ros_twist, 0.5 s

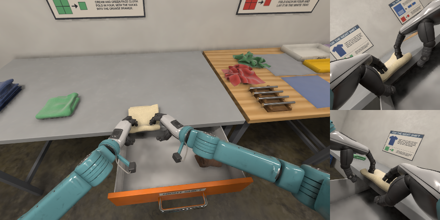R 519 -6 832, 31 55 -78, 80 29 53, 51, tips 15 14 124, 22 80 125, 4 80 126. L 517 85 831, 49 -23 -84, -84 14 -53, 49, tips 15 -15 125, 21 -79 125, 4 -79 125. Base. Head -6 46. Camera 171 -8 1306, 69 -7 -72, -10 -99 0

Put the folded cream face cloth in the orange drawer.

right_twist: {linear: {x: 0.004, y: 0.003, z: -0.013}, angular: {x: 0.14, y: -0.41, z: -0.01}}
right_gripper: {position: 0.049}
right_thumb: {thumb_x: 0.000, thumb_y: 0.000, thumb_z: 0.000}
right_index: {index_x: 0.000, index_y: -0.002, index_z: 0.000}
right_middle: {middle_x: -0.001, middle_y: -0.002, middle_z: -0.001}
left_twist: {linear: {x: 0.004, y: -0.001, z: -0.012}, angular: {x: -0.08, y: -0.42, z: 0.01}}
left_gripper: {position: 0.048}
left_thumb: {thumb_x: 0.000, thumb_y: 0.000, thumb_z: 0.000}
left_index: {index_x: 0.000, index_y: 0.000, index_z: 0.000}
left_middle: {middle_x: 0.000, middle_y: 0.000, middle_z: 0.000}
cmd_vel: {linear: {x: 0.000, y: 0.000}, angular: {z: 0.000}}
head: {pan: 0.00, tilt: 0.00}
